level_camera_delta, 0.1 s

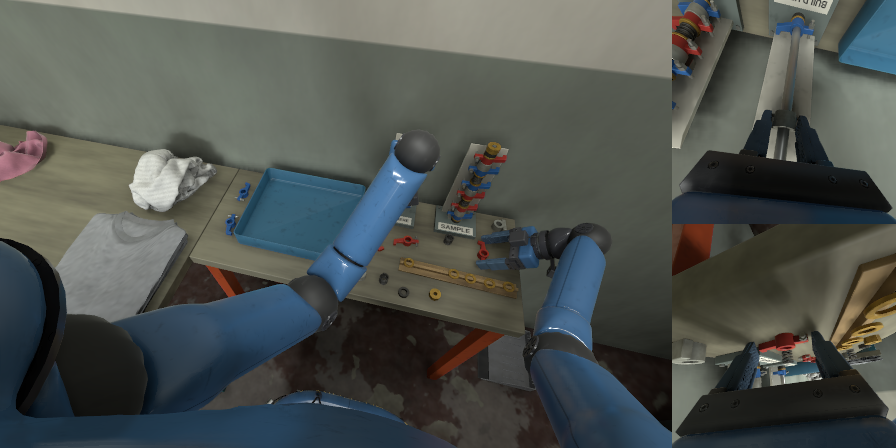R 397 737 423, -65 71 28, -40 0 -92, 74. L 176 536 567, 17 71 69, -97 0 24, 35. Base. Camera 756, 0 82 57, 100 0 0

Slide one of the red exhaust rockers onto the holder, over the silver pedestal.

R500500500500500500488 L500547500500500500492 B500500500
